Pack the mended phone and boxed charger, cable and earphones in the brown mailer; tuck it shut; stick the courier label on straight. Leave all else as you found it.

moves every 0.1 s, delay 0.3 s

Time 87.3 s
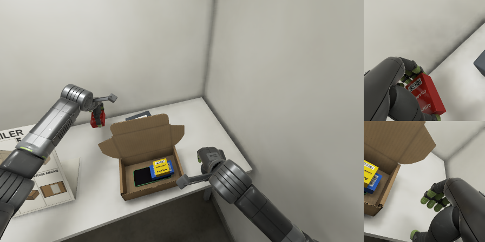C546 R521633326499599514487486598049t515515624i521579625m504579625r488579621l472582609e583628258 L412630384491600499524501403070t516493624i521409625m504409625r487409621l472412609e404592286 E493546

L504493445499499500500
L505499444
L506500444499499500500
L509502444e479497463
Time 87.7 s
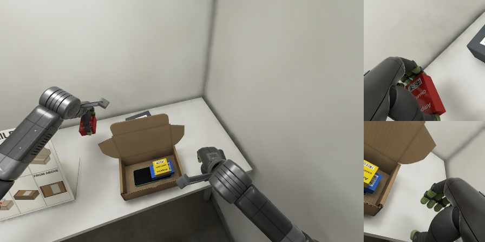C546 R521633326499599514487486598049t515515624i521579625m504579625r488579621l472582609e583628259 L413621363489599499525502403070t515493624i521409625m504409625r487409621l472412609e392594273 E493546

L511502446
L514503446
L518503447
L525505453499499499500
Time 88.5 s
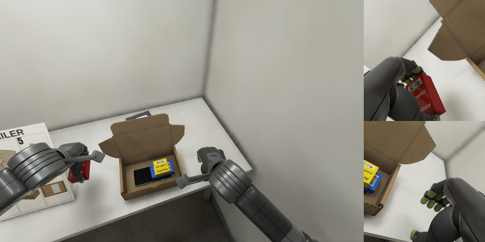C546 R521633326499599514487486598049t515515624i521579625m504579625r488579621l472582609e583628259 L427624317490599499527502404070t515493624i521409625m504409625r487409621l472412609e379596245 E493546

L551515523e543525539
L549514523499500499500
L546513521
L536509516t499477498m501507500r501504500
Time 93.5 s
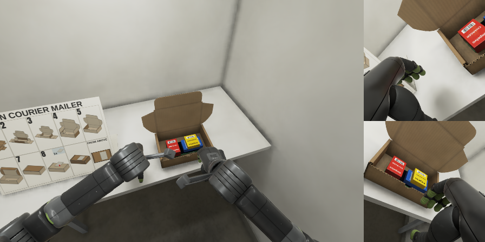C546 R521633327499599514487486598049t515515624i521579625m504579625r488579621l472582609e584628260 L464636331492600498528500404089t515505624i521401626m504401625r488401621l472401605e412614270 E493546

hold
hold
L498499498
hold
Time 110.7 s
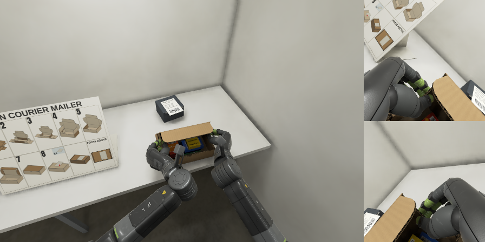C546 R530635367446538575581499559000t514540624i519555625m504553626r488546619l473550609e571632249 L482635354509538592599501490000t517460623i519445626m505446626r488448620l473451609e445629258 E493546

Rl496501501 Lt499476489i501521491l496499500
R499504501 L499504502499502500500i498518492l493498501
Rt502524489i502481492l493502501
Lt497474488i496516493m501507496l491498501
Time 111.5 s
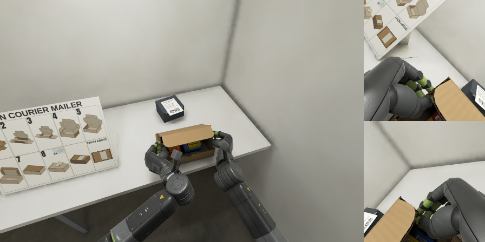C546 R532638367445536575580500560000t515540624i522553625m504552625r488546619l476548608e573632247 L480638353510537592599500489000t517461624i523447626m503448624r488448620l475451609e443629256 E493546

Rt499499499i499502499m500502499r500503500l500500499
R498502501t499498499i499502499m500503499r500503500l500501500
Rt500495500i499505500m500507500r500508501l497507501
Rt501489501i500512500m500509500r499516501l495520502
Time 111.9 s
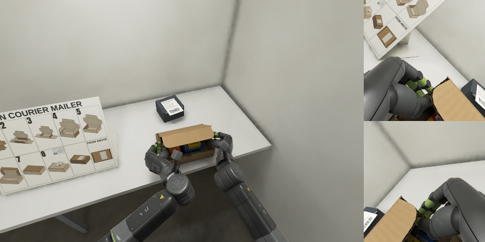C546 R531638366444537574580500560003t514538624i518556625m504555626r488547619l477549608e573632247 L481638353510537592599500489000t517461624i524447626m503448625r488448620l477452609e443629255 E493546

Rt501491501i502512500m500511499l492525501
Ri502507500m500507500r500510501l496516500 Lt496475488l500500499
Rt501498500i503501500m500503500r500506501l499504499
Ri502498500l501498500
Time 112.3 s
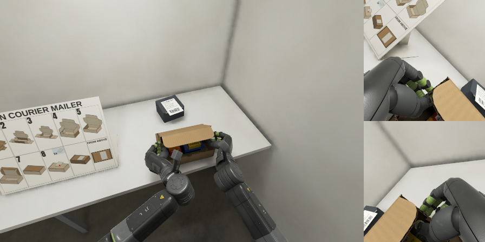C546 R531638366444537574580500560019t514530624i517565625m504563625r488559620l475562610e573632247 L481638353511537592599500489000t517461624i524447626m503448625r488448620l476452609e443629256 E493546

Rm500499500 Lt495475488i495519491l496497501
hold
R500499498
R502497491
R504496482 Ll498499501
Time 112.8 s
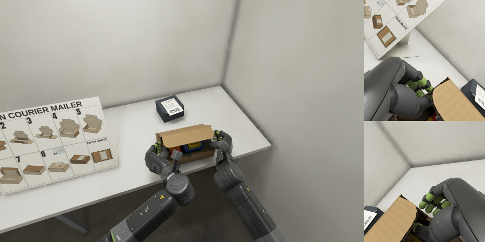C546 R531638366444537574580500560026t515527624i521568625m504568625r487568621l473571609e573632247 L481638353511537592599500489000t517461624i524447626m503448625r488448620l476451608e443629255 E493546

R506494471e510497474
R509490465500500499500t500499500m500501500r500501500e516494469
R511480466498497493500e528490478
R512470473497494487500t500498500i500501500m500502500r500501500l500501500e540486494 Li495520491l499500500
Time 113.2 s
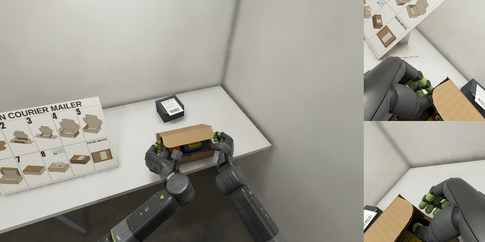C546 R532637362444537574580500560026t515527624i521567625m504567625r487568621l473570609e574632243 L481638353510537592599500489000t517461624i524447626m503448625r488448620l476451608e443629255 E493546

R512462482496491482500m500501500r500501500e549482514
R511457489495488479500t500498500i500502500m500502500r500502500l500502500e551478530
R505460495494486478500m500501500e544477540
R498466499495485478500i500502500m500502500r500502500l500502500e535476545
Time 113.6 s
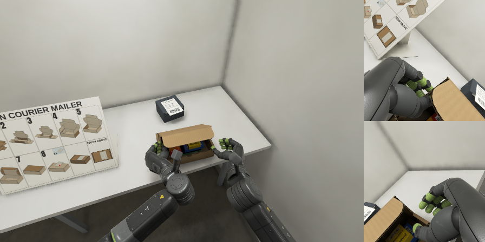C546 R538628347446546570576492565028t515525624i521568625m504569625r487569621l473571609e591626236 L481638353511537592599500489000t516461624i522447626m503448625r488448620l476451608e443629256 E493546

R488474504495484479500t500499500m500501500
R480483508495482481500t500498500i500502500m500501500r500501500l500502500
R470491512496480482500m500501500
R464497516496479484500m500502500r500501500
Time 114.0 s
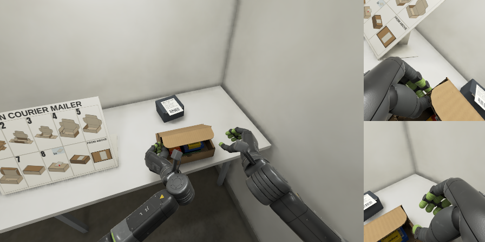C546 R540614344450565557559477577031t515524624i521570625m504570625r487571621l473572609e604618249 L480638353510537592599500489000t515461624i521447626m503448625r488448620l476451608e443629256 E493546

R461500518496479484500m500501500
R459501518497479485500t500498500i500501500m500501500r500502500l500502500 Lt496476489i498520490l501500500
R459502518497479485500m500501500
R462503516496481486500 Ll497498500
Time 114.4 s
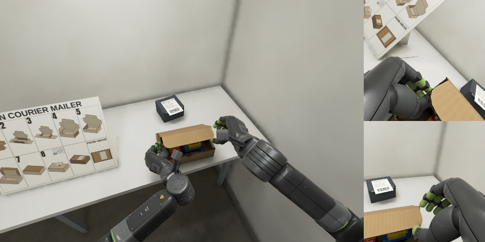C546 R528610348456581539528471592035t515522624i521572625m504572625r487572621l473574609e604613270 L480638353510537592599500489000t515461624i521447626m503448625r488448620l476451608e443629255 E493546

R473511511497486490500e485491524
R485519505499493496500e495499505
R494521501500497499500
R498518499
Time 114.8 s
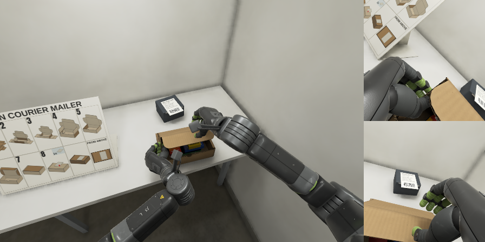C546 R512612354467592523492473596037t514521624i521572625m504573625r487574621l473576609e595608289 L481638353510537592599500489000t515461624i521447626m503448625r488448620l476450608e443629255 E493546

R500509500
hold
hold
hold
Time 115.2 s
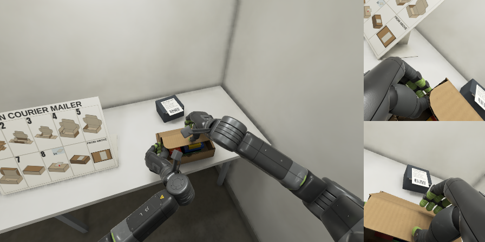C546 R509621355470593520484475595037t515521624i521573625m504573625r487574621l473576609e594609288 L481638353511537592599500489000t515461624i521447626m503448625r488448620l474449608e443629255 E493546

Rt500500501
R499500500
R498500501
hold
hold
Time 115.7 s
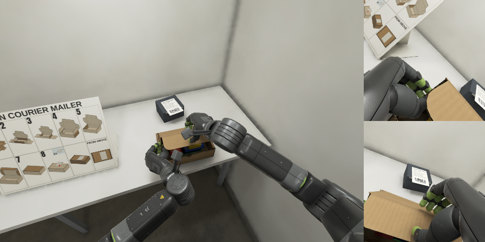C546 R509621355470593520484475596037t515521624i521573625m504573625r487574621l473576609e594609288 L481638353511537592599500489000t515461624i521447626m503448625r488448620l474449608e443629255 E493546

hold
Lt498487495i499510496m501503499
Lt501500500i500501500m500501500
Rt501500499 L500501499t500501500i500499500m500499500r500499500l500499500
Lt500501500i500499500m500498500r500498500l500498500
R499500500 L500501500t499501500i500498500m500497500r500497500l500497500
Lt499502500i500498500m500497500r500496500l500497500
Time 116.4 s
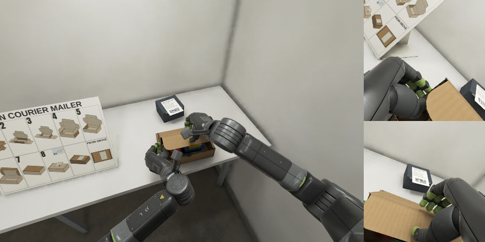C546 R509621355470593520484475596038t515520625i521573625m504573625r487574621l473576609e594609289 L481638353511537592599500489000t515462624i521446626m504448625r488448620l474449608e443629255 E493546

Lt500508500i500490499m500491500r500491501l500491500
Lt500510500i500486499m500488500r500491501l499487501
Lt500507500i500490499r499491501
Li500497500r499494501l499492500
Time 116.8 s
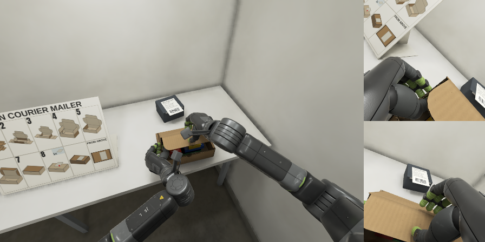C546 R509621355469593520484475596038t515520624i521573625m504573625r487574621l473576609e594609288 L481639353511538592599500488006t515465624i521443626m503444625r488444620l474445608e443629255 E493546

hold
Ll500498500
Rt499500501 Lt500501500
hold
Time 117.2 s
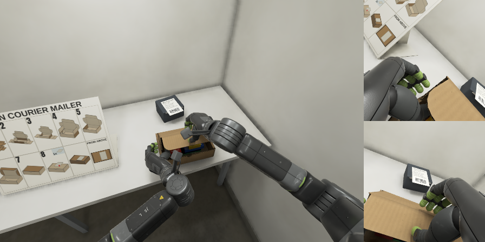C546 R509621355469593520484475596038t516520624i521573625m504573625r487574621l473576609e594609288 L481639353511538592599500488026t515473624i521432625m503433625r487434621l473432609e443629255 E493546

L501498494
L503496485
L500494475
L491493468500501500500e483504479
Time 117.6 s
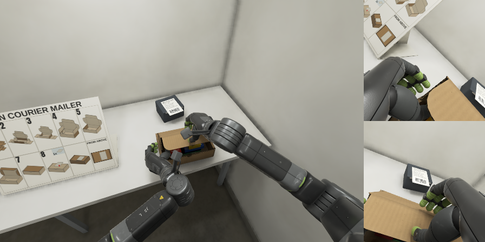C546 R509621355469593520484475596038t515520625i521573625m504573625r487574621l473576609e594609288 L481639352511538592599500488026t515474624i521433625m503433625r487432622l473430609e443629254 E493546

L476494470498504501500e466502478
L458496480497507502500e450496479
L455496498495512503500t501498500i500501500r500501500l500501500e443489489
Rt499500499 L468492518493518505500t501493499i500504499m501501500e447482506
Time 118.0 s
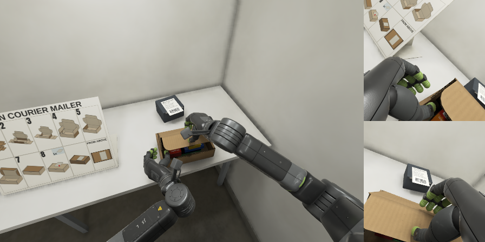C546 R509621355469593519484475596038t515520625i521573625m504573625r487574621l473576609e593609288 L480637343512538592599500487026t515474624i521433625m503433625r487432622l473430609e439631248 E493546

L485489533490523506500t500498500i500501500m501500500e457479523
L499487541489524507500t500493498i500504499m500502499e468477534
L507487543489525507500t500502500i500499500m500499500r500501500l500501500e476474540
L509487544490525507500t500497499i500501500m500501500e480471543
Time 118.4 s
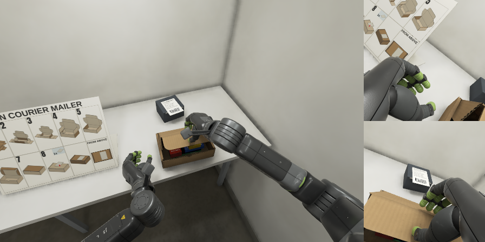C546 R509621355470593520484475596037t514521625i521573625m504573625r487574621l473576609e594609289 L466635341526546585595503470023t515471624i521434625m504433625r487433622l473431609e418627245 E493546

Rt501500500 L508487545489525507500t500503501i500500501m500501501r500502500l500502500e483467545
L508488544489525507500t500499500m500500501e487463546
L509487544489525507500t501491498i500505498m500502499l500502500e493459547
L510488545489525507500t500500501i500502500m500501500r500501500e500457548
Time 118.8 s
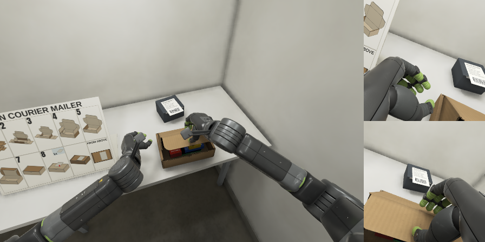C546 R509621355470593520484475596038t514520624i521573625m504573625r487574621l473576609e594609288 L468631358548561563578505437019t515469623i521435625m504433625r487434622l473432609e407616260 E493546

Rt500500501 L515491544489524506500t500497499i500503499m500502499r500501500
L523499542490523506500t499505502i500498501m500501501
L533509536492519505500t500501500i500499500m500500501r500501500l500501500
Rt501500500 L540519525495513504500t500496499i500502500m500501500
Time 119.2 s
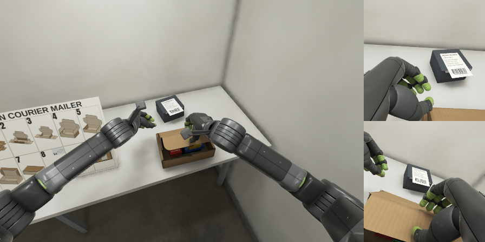C546 R509621355470593520484475596038t515520624i521573625m504573625r487574621l473576609e594609288 L472627376558574532550499413012t516464623i521439624m504435625r487436622l473434609e404600280 E493546

L542527515497509503500t500501501i500500501m500502500
L540532507498506503500t500503501
L530529499499503502500i500498500
L518525492
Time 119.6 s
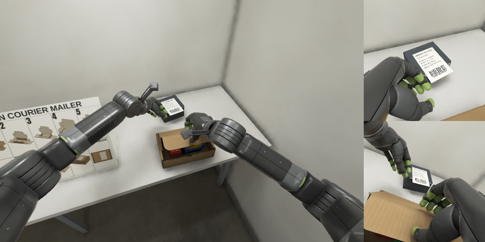C547 R509621355470593519484475596038t515520625i521573625m504573625r487574621l473576609e594609288 L484630390559581507524490404014t515466623i521438625m504436626r487437622l473435609e419589296 E493546

L506516491
L502507494500500500500
Rt499499500
hold
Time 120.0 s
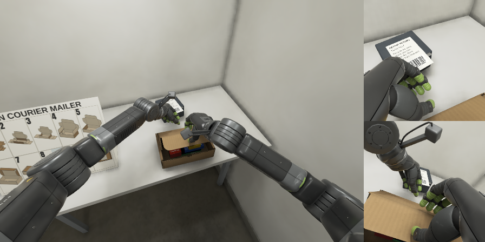C547 R509621355469593520484475596037t516521625i521573625m504573625r487574621l473576609e594609288 L497643390557582501519488402016t515469624i521437625m504438626r487437622l473435609e432592298 E493546

hold
hold
hold
L499499499
hold
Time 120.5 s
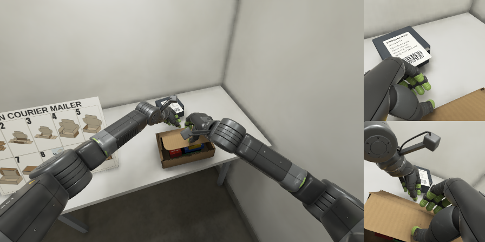C546 R509621355469593519484475596038t515520625i521573625m504573625r487574621l473576609e594609288 L497644390557582501519488402016t515469624i521437625m504438626r487437622l473435609e433593298 E493546

L499499499
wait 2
L499502497
R499501499501500499500t498499499 L500504495e498500499
R499507500503498494500 L500503495
R498515500505497490500
R497517499505498489500
R498516498505499490500t499500500 Lt499503501
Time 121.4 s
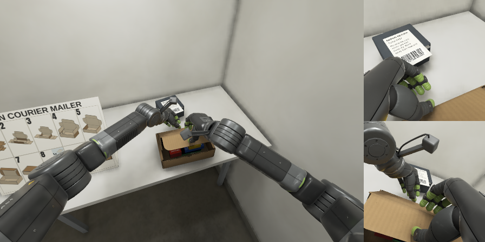C546 R509622355471593520484474595038t515520624i521573625m504573625r487574621l473576609e594609288 L497646389557582501519488402015t516467624i521437625m504438626r487437622l473435609e432593298 E493546

R498512499505500492500t500506500i500498500m500498500r500494500l500494500 Lt498504501
R498510500505500494500t500508500i500497500
R498508500505500496500r500496500 Lt498505501
R499508500505500497500t500509499m500498500r500499500
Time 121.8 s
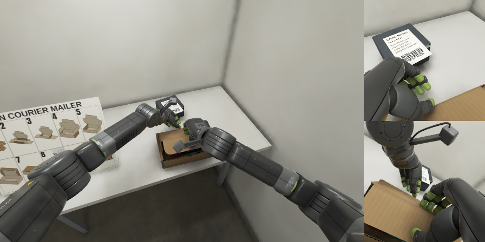C546 R508629355486595527477470592040t515518624i521572625m504574625r487572621l473575609e591611288 L497646389557582501519488402014t516466624i521437625m504438626r487437622l473435609e432593298 E493546

R499509501504500498500 Lt498506501
R499509502504500500500 Lt497507501
R499508503504501501500t500507499
R499508503504501501500t500505499i500501500m501500500 Lt497508501
